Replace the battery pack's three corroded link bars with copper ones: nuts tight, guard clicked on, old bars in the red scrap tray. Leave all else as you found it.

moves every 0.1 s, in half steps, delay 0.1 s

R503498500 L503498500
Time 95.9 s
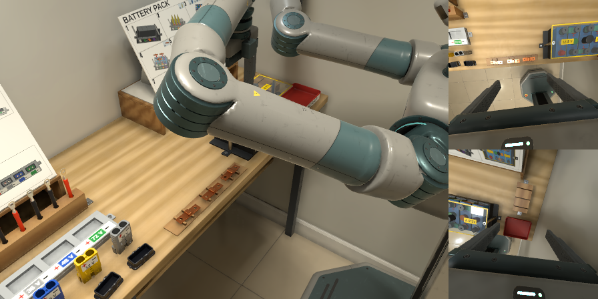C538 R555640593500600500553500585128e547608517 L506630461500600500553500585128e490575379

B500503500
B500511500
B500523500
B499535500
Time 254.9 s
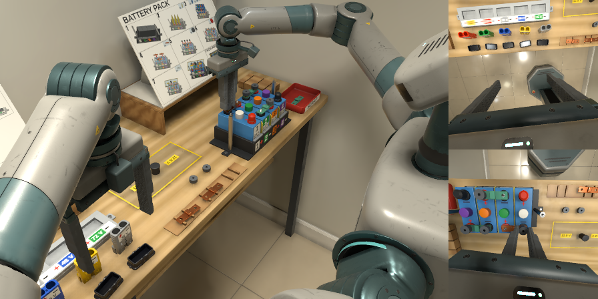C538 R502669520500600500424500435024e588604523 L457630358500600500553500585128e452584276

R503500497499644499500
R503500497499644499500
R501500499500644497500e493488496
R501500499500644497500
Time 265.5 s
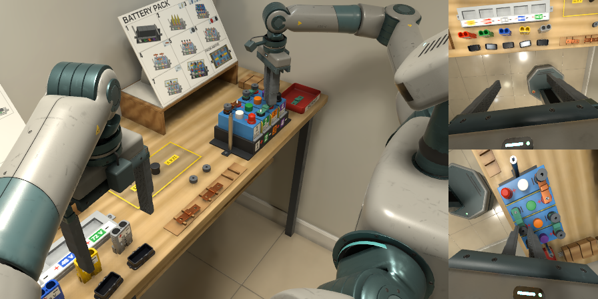C538 R536669528500600500462500593023e621606525 L457630358500600500553500585128e452584276

R501498499500446500500e497496500
R501498499501406501500
R501498499501376501500
R501498499499364501500e497500500
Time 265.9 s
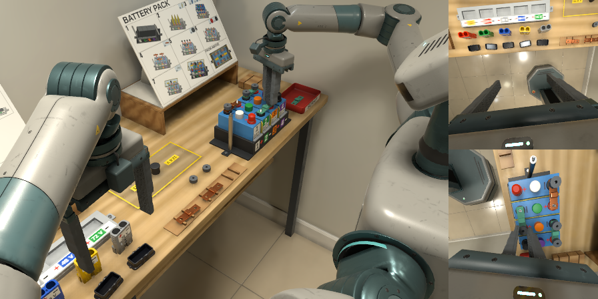C538 R536669528500600500433500575023e621606524 L457630358500600500553500585128e452584276

R501498499499362501500
R501498499499362501500
R501498499500360500500
R501498499500360500500
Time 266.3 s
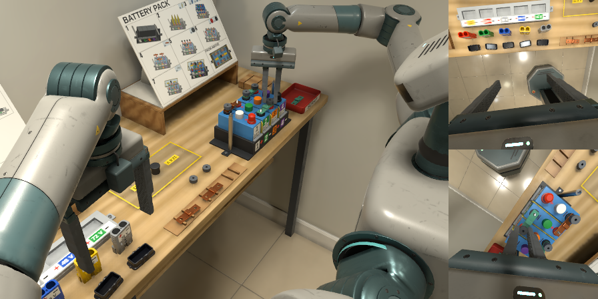C538 R536669528500600500400500504022e621606525 L457630358500600500553500585128e452584276

R501498499500360500500e496502501
R501498499499360501500
R501498499499360501500
R501498499499360501500e497500500
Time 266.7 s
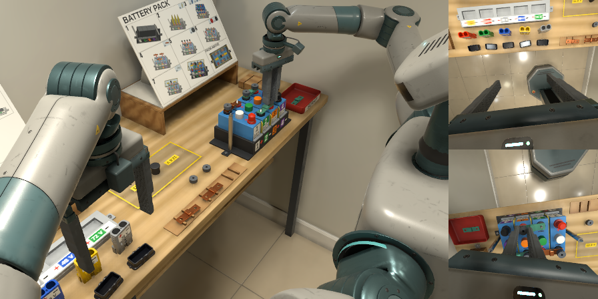C538 R536669528500600500428500430022e621607525 L457630358500600500553500585128e452584276

R501498499499362501500
R501498499499362501500
R501498499499362501500
R501498499499360501500
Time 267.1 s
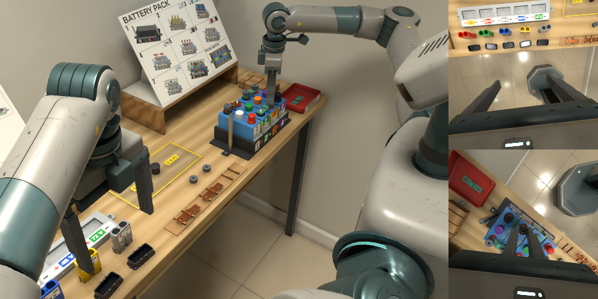C538 R536669528500600500500500400022e621607525 L457630358500600500553500585128e452584276

R501498499499360501500e497500500
R501498499499360501500
R501498499499360501500
R501498499500360500500
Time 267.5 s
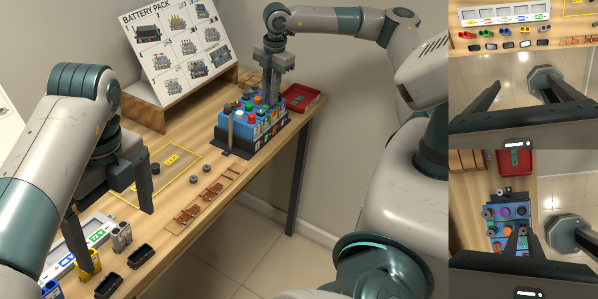C538 R536669528500600500572500431022e621608525 L457630358500600500553500585128e452584276

R501498499500360500500e493502501
R501498499500362500500
R501498499500362500500
R501498499500360500500
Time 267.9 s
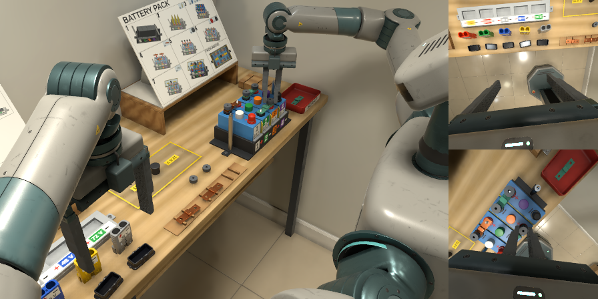C538 R536669528500600500600500505022e621609525 L457630358500600500553500585128e452584276

R501498499500360500500e494498500
R501498499500360500500
R501498499500360500500
R501498499500368500500
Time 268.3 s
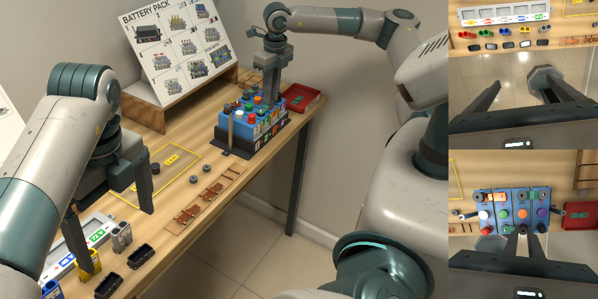C538 R536669528500600500566500575022e621609525 L457630358500600500553500585128e452584276

R501498499500406500500
R501498499500448500500
hold
hold
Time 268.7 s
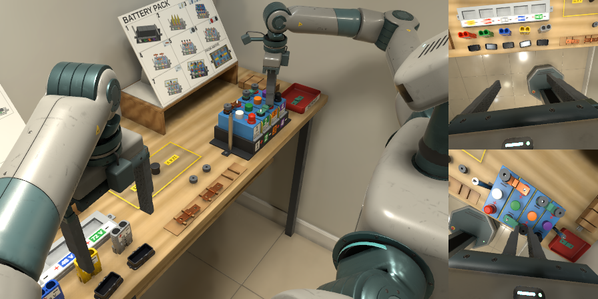C538 R536669528500600500520500598022e621610525 L457630358500600500553500585128e452584276

hold
hold
R501498499500506500510
R501500499500516500509
R501500499500554500500
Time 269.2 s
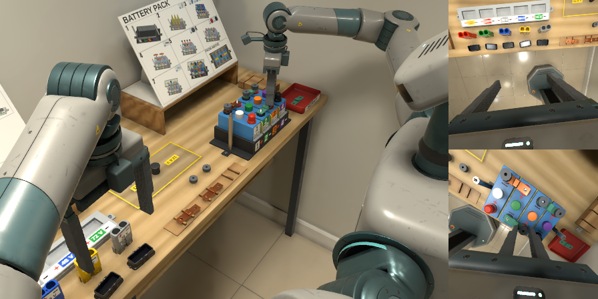C538 R536669528500600500521500598032e621610525 L457630358500600500553500585128e452584276

R500500497500594500500e494492500
R500498497500626500500
R500496497500638500500
R501498499500642500500
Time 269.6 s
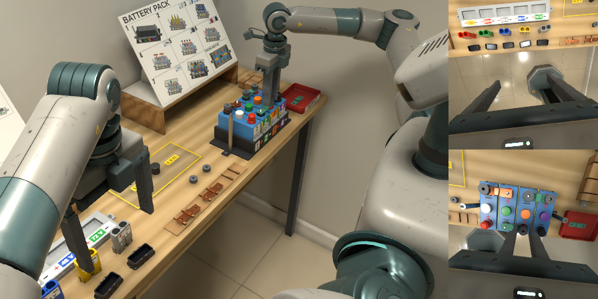C538 R536669528500600500567500574031e621610525 L457630358500600500553500585128e452584276

R501498499500642500500e494494500
R501498499500642500500
R501498499500642500500
R501498499500642500500
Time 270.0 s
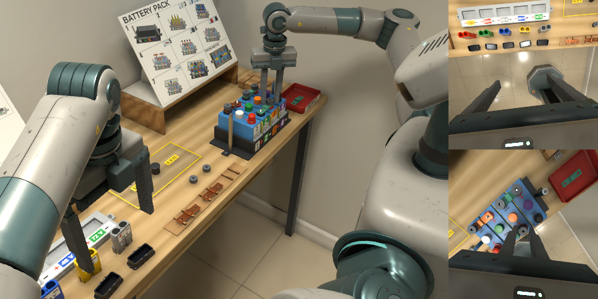C538 R536669528500600500600500501031e621609525 L457630358500600500553500585128e452584276

R501498499500642500500e494496500
R501498499500642500500
R500496497500644500500
R500498497500644500500e494494500
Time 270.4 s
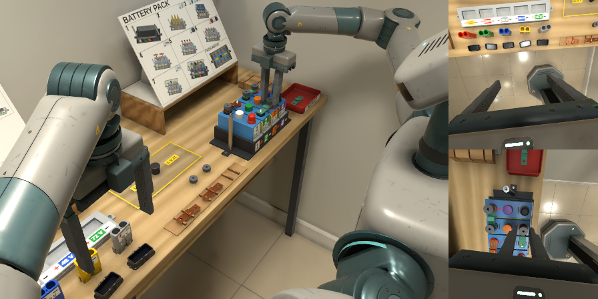C538 R536669528500600500569500427031e621609525 L457630358500600500553500585128e452584276

R501498499501642499500
R501498499501642499500
R501498499501642499500e494496500
R501498499500642500500
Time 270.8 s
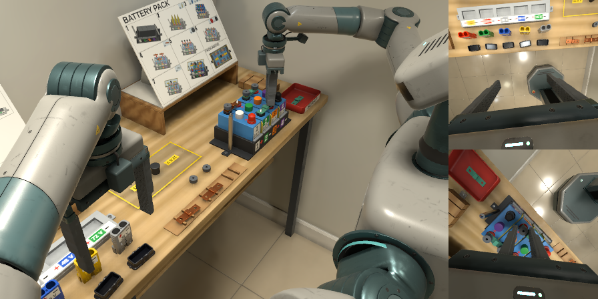C538 R536669528500600500493500400031e621608525 L457630358500600500553500585128e452584276

R501498499500642500500
R503496497500642500500e499490499
R503498497501642499500
R500498497501642499500
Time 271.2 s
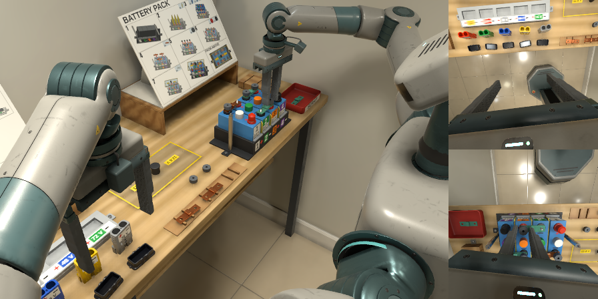C538 R536669528500600500422500437031e621607525 L457630358500600500553500585128e452584276

R500498497501642499500
R500498497501644499500
R501498499501636499500e497494500
R501498499500602500500
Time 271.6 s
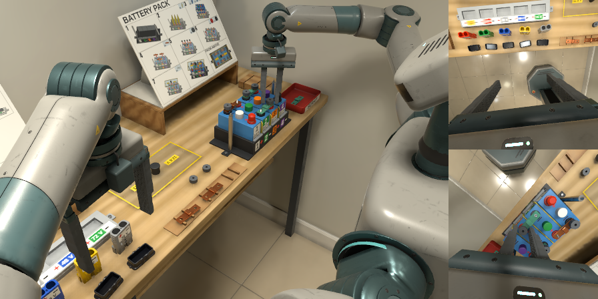C538 R536669528500600500401500515031e621607525 L457630358500600500553500585128e452584276

R501496499500560500469
R501498499500522500500
R501498499500494500500
R501498499500448500500
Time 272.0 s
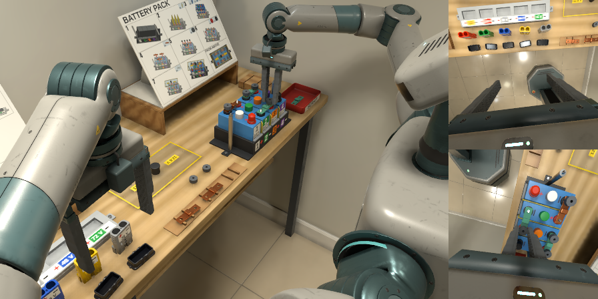C538 R536669528500600500412500548024e621606525 L457630358500600500553500585128e452584276

R501498499500404500500
R501498499500372500500e497498500
R501498499499360501500
R501498499499358501500
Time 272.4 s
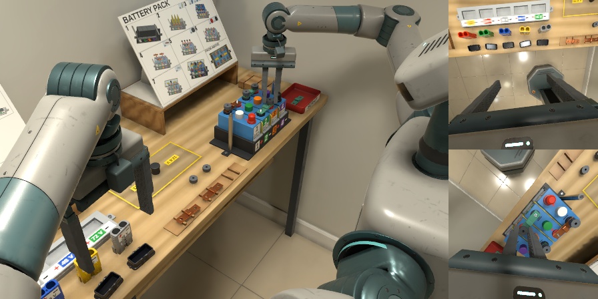C538 R536669528500600500400500497024e621607525 L457630358500600500553500585128e452584276

R501498499499356501500
R501498499499356501500
R501498499499356501500e500500500
R501498499499356501500
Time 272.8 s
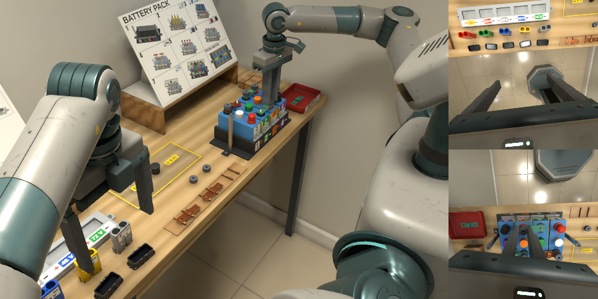C538 R536669528501600500435501424024e621607525 L457630358500600500553500585128e452584276

R501498499499356501500
R501498499499356501500
R501498499499356501500
R501498499499356501500e496504501
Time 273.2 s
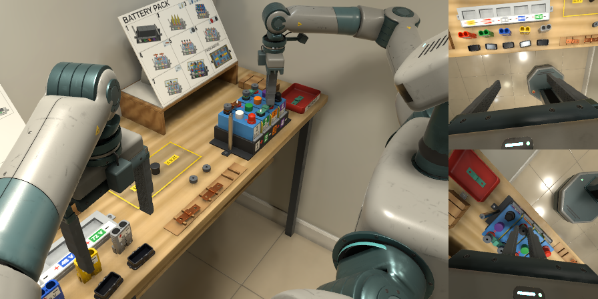C538 R536669528500600501513501401024e621608525 L457630358500600500553500585128e452584276

R501498499497356500500
R501498499497356500500
R501498499497356500500e494498500
R501498499499356499500
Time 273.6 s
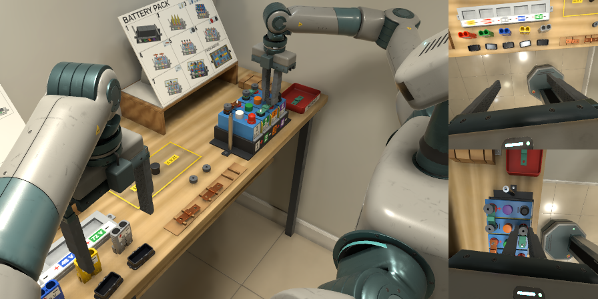C538 R536669528500600501582501443024e621609525 L457630358500600500553500585128e452584276

R501498499499356499500
R501498499500356500500
R501498499500356500500
R501498499500356500500e493502501
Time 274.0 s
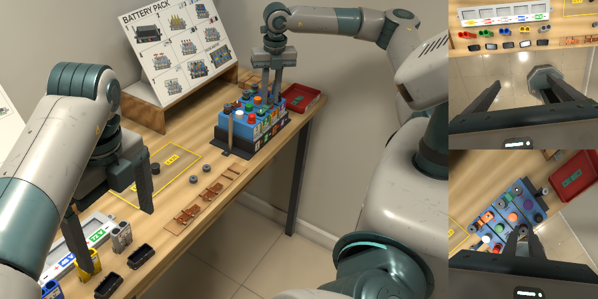C538 R536669528499600500598501522024e621609525 L457630358500600500553500585128e452584276

R501498499500356500500
R501498499500356500500
R501498499500364500500e494498500
R501498499500402500500
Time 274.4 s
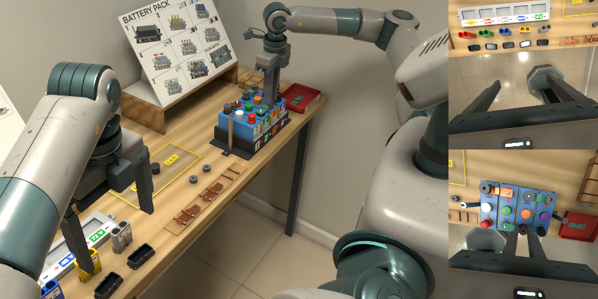C538 R536669528500600500549500587024e621610525 L457630358500600500553500585128e452584276

R501498499500446500500
hold
hold
hold
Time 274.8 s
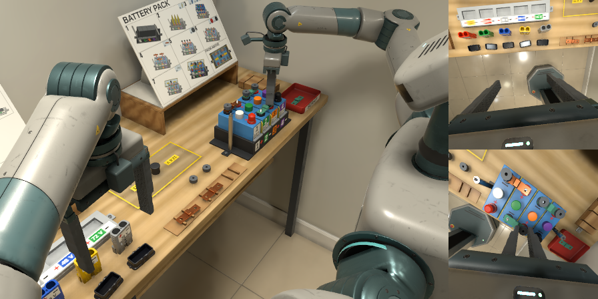C538 R536669528500600500518500598024e621610525 L457630358500600500553500585128e452584276

hold
R501498499500504500510
R501498499500516500507
R501498499500554500500
R500498497500596500500
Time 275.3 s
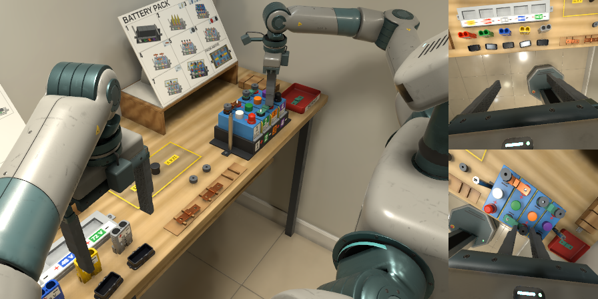C538 R536669528500600500521500598031e621610525 L457630358500600500553500585128e452584276

R501498499500626500500
R501498499500638500500e497494500
R501498499501642499500
R500498497501642499500
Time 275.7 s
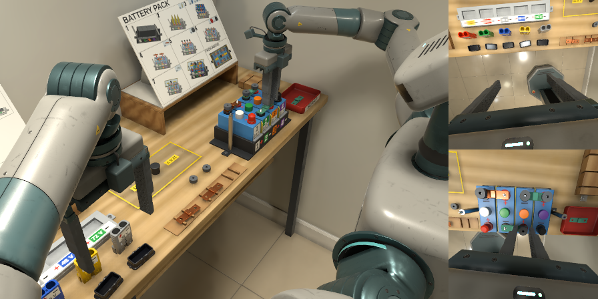C538 R536669528500600500574500568031e621610525 L457630358500600500553500585128e452584276

R500498497500642500500
R500498497500642500500e497496500
R501498499500644500500
R501498499500644500500
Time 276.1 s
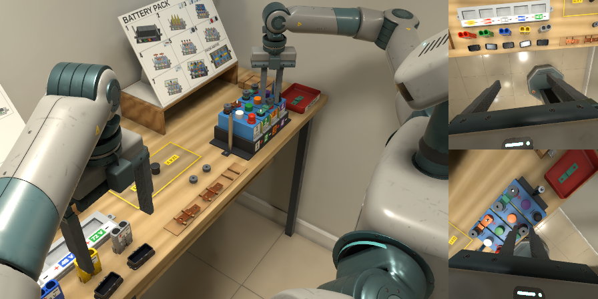C538 R536669528500600500600500492031e621609525 L457630358500600500553500585128e452584276

R501498499500644500500
R501498499500642500500e497496500
R501498499501642499500
R501498499501642499500
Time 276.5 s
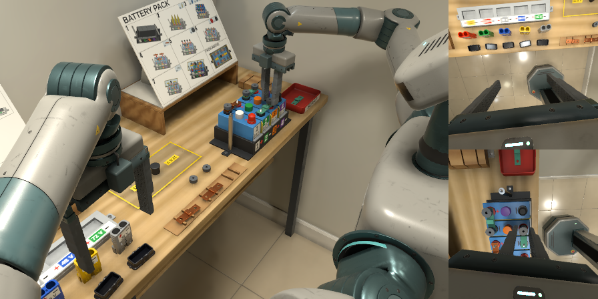C538 R536669528500600499561500421031e621609525 L457630358500600500553500585128e452584276

R503498497501644499500e496490499
R503498497503644500500
R500496497503644500500
R500496497500642500500
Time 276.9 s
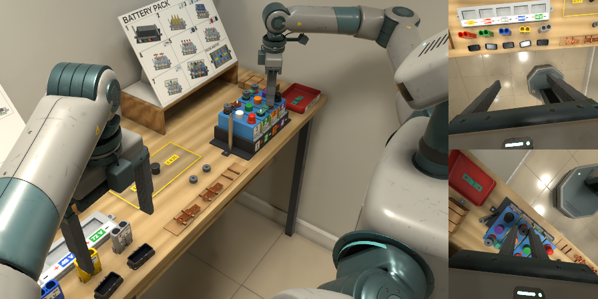C538 R536669528500600500483500401031e621607525 L457630358500600500553500585128e452584276

R501498499500642500500
R501498499500642500500e497494500
R501498499501642499500
R501498499501644499500
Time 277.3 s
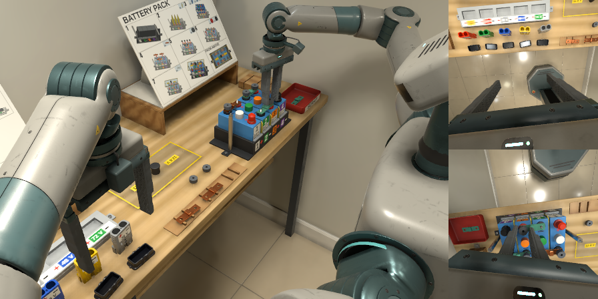C538 R536669528500600500416500446031e621607525 L457630358500600500553500585128e452584276

R501498499501644499500
R501498499500636500500e499492499
R501498499500602500500
R501498496500560500469
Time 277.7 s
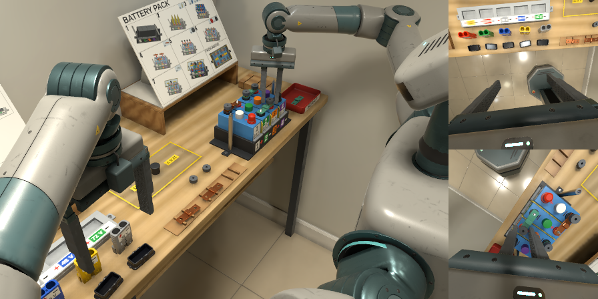C538 R536669528500600500403500525031e621606525 L457630358500600500553500585128e452584276

R501498496500522500500
R500498497500492500500
R500498497500448500500
R500498497500404500500
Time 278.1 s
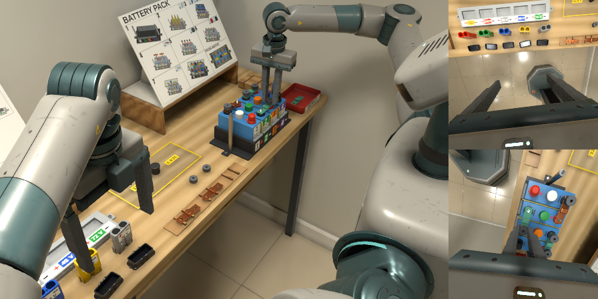C538 R536669528500600500412500547024e621606524 L457630358500600500553500585128e452584276

R500498497500372500500
R500498497500360500500e496502501
R500498497499358501500
R503498497499356501500
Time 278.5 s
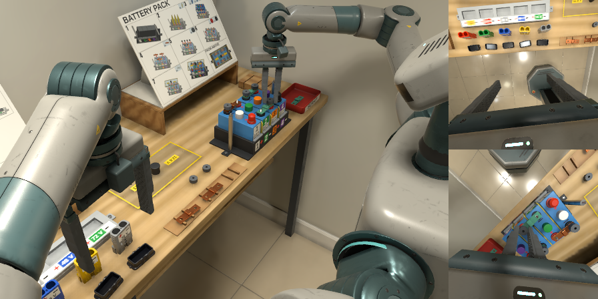C538 R536669528501600500401501487023e621607525 L457630358500600500553500585128e452584276

R503498497499356501500
R503498497499356501500e497500500
R503498497499356501500
R501498499499356501500
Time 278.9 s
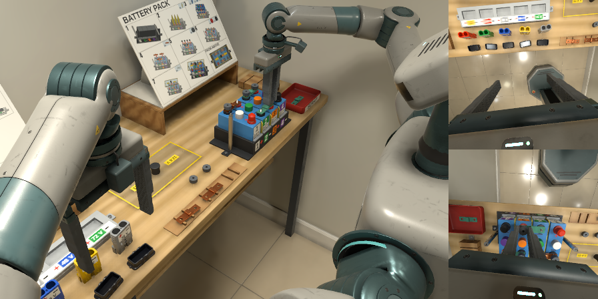C538 R536669528500600501443501418023e621607525 L457630358500600500553500585128e452584276

R501498499499356501500
R501498499497356500500
R501498499497356500500e496504501
R501498499497356500500
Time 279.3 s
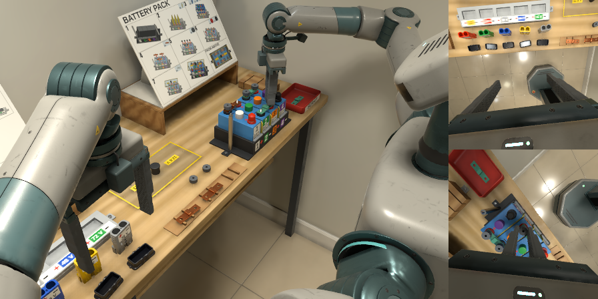C538 R536669528500600501523501403023e621608525 L457630358500600500553500585128e452584276

R501498499499356499500
R501498499500356500500e494498500
R501498499500356500500
R501498499500356500500
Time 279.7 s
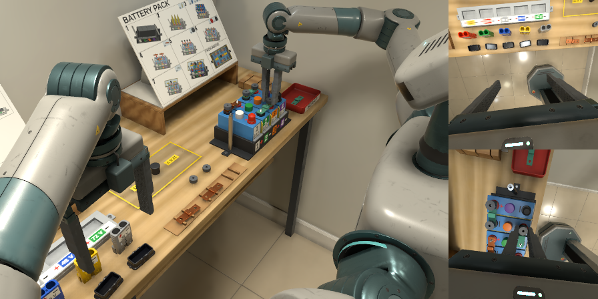C538 R536669528500600500587500451023e621609525 L457630358500600500553500585128e452584276

R501498499500356500500
R501498499500356500500
R501498499500356500500e493502501
R501498499500356500500
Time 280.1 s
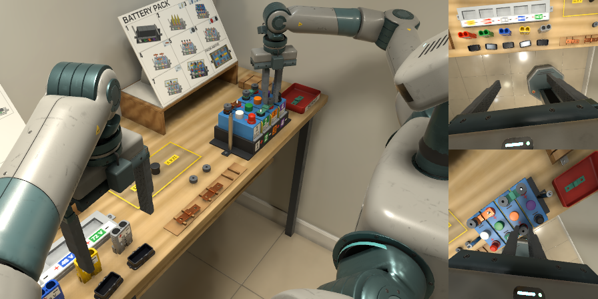C538 R536669528500600500595500532023e621610525 L457630358500600500553500585128e452584276

R501498499500356500500
R501498499500364500500e494498500
R501498499500402500500
R501498499500446500500
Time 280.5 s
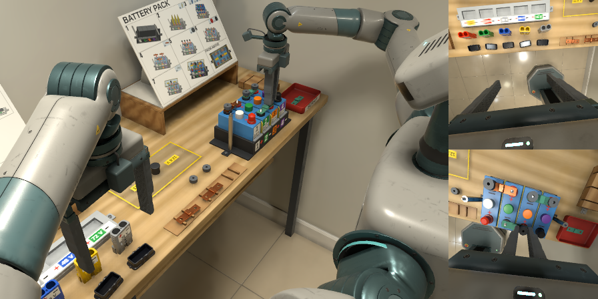C538 R536669528500600500541500591023e621610525 L457630358500600500553500585128e452584276

hold
hold
hold
hold
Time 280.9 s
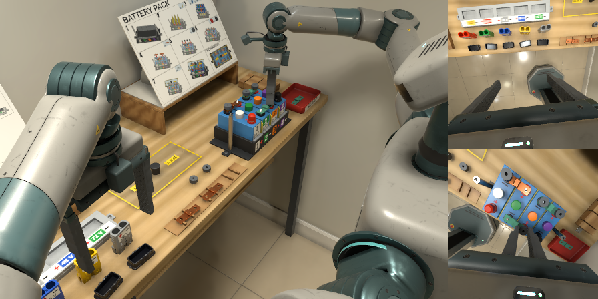C538 R536669528500600500518500598023e621610525 L457630358500600500553500585128e452584276

R499498499500504500510
R499498499500516500508
R500498497500554500500
R501498499500596500500
R503498497500626500500
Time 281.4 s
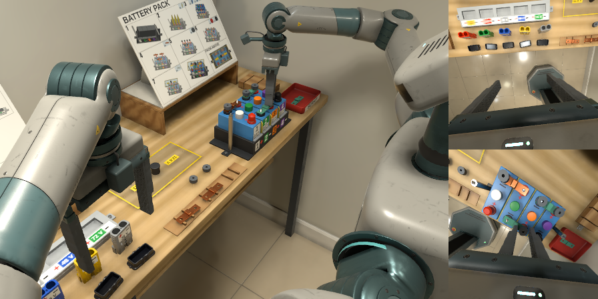C538 R536669528500600500528500596031e621610525 L457630358500600500553500585128e452584276

R501498499500638500500e497496500
R501498499500642500500
R501498499500642500500
R501498499500642500500e497494500
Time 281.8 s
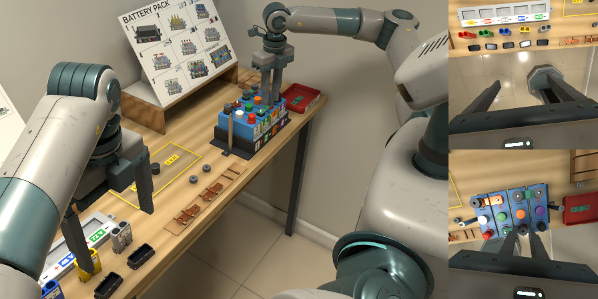C538 R536669528500600500586500551031e621609525 L457630358500600500553500585128e452584276

R501498499500642500500
R501498499501644499500
R500498497501644499500
R500498497500644500500e494496500
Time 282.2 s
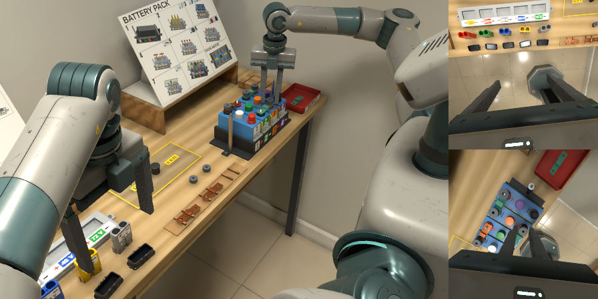C538 R536669528500600500596500471031e621609525 L457630358500600500553500585128e452584276

R501498499500642500500
R501498499501642501500
R501498499501642499500e497494500
R501498499501642499500
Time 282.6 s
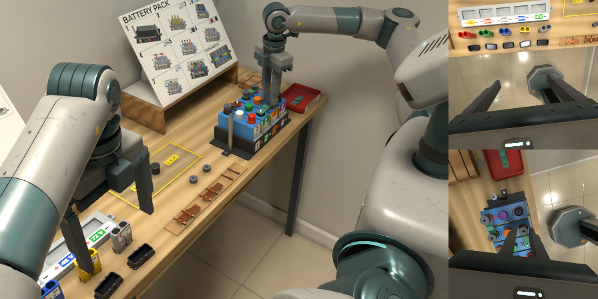C538 R536669528500600500543500410031e621608525 L457630358500600500553500585128e452584276

R501498499500642500500
R500498497501642501500e499492499
R501498499501644501500
R501496499501644499500
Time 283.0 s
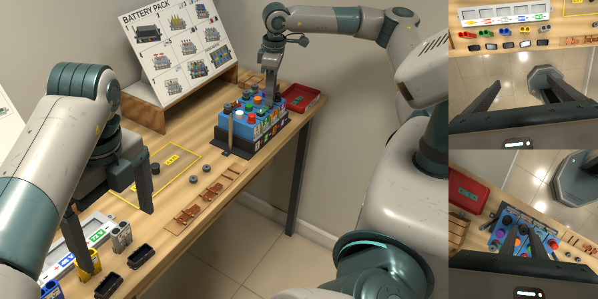C538 R536669528500600500463500407031e621608525 L457630358500600500553500585128e452584276

R503496497501644499500
R500498497500642500500e494494500
R500498497500642500500
R501498499500642500500
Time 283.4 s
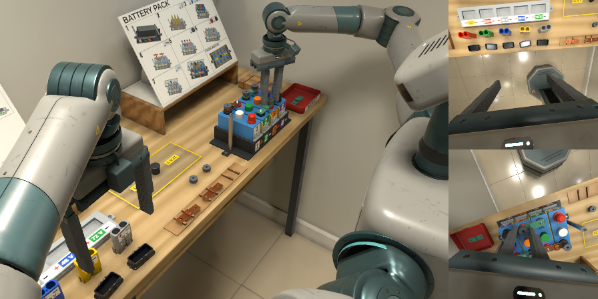C538 R536669528500600500407500464031e621607525 L457630358500600500553500585128e452584276

R503498497500636500500
R501498499500602500500
R501498499500560500469
R501498499500522500500
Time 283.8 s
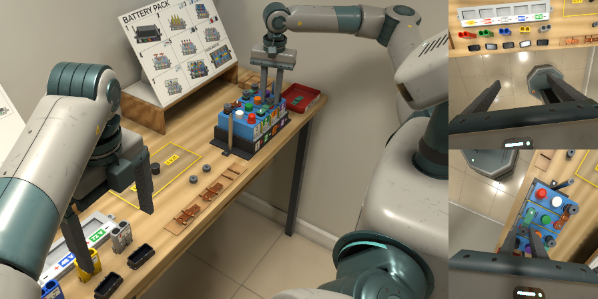C538 R536669528500600500408500539031e621607525 L457630358500600500553500585128e452584276

R501498499500492500500e494494500
R501498499500448500500e492492500
R501498499500404500500
R501498499500374500500
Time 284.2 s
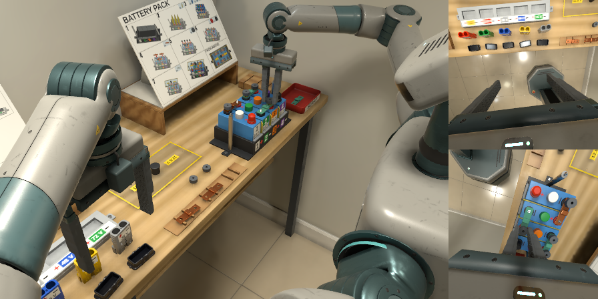C538 R536669528500600500409500541023e621606525 L457630358500600500553500585128e452584276

R501498499500360500500
R501498499500358500500e493504501
R501498499500356500500
R501498499500356500500
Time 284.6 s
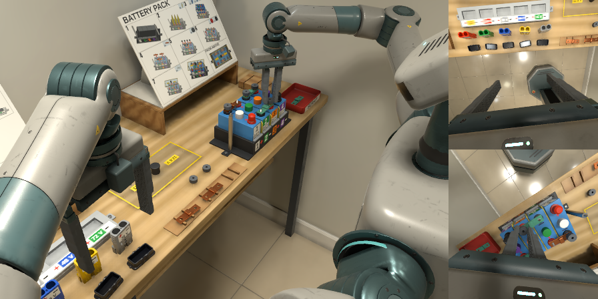C538 R536669528500600500406500467023e621607525 L457630358500600500553500585128e452584276

R501498499500356500500e497500500
R501498499500356500500
R501498499499356501500
R501498499499356501500
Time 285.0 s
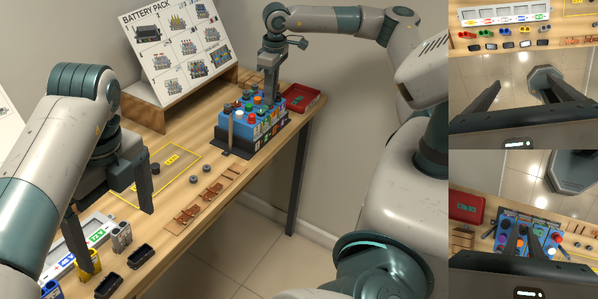C538 R536669528500600500461500408023e621607525 L457630358500600500553500585128e452584276

R501498499499356501500e496504501
R501498499500356500500
R501498499500356500500
R501498499500356500500e497500500
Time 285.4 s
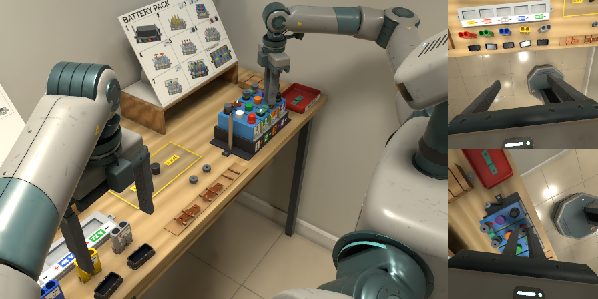C538 R536669528500600500542500409023e621608525 L457630358500600500553500585128e452584276

R501498499499356501500
R501498499499356501500
R501498499500356500500
R501498499500356500500e493502501
